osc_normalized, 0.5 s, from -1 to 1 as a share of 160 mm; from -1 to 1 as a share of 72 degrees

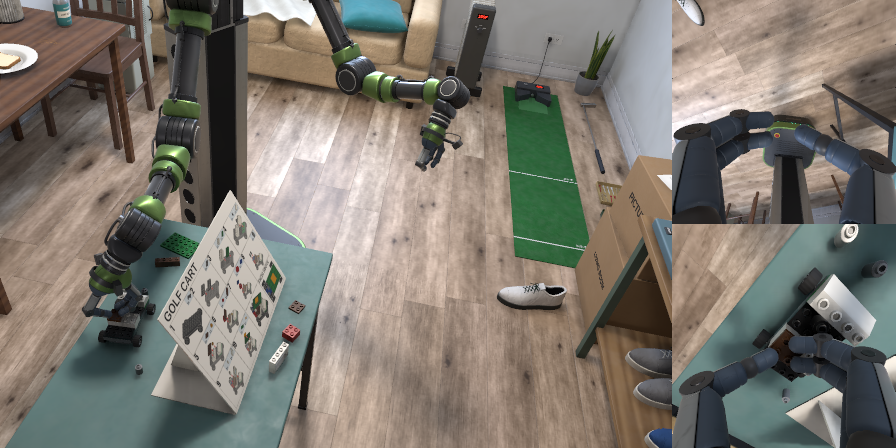R 389 -764 59, -1 -7 -100, 20 98 -7, 11, tips 0 -15 129, 12 13 130, -12 13 130. L 655 151 162, 0 0 -100, 5 -100 0, 20, tips 0 19 129, 12 -18 131, -12 -18 131. Base. Camera 1263 -1220 1142, -42 64 -64, 78 62 10

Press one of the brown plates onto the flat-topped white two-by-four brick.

[-0.001, 0.007, 0.001, -0.020, 0.012, 0.000, 1.00, 0.000, 0.000, 0.000, 0.000, 0.000, 0.000, 0.000, 0.000, 0.000, 0.001, 0.002, -0.001, 0.000, 0.000, 0.000, 0.67, 0.000, 0.000, 0.000, 0.000, 0.000, 0.000, 0.000, 0.000, 0.000, 0.000, 0.000, 0.000]
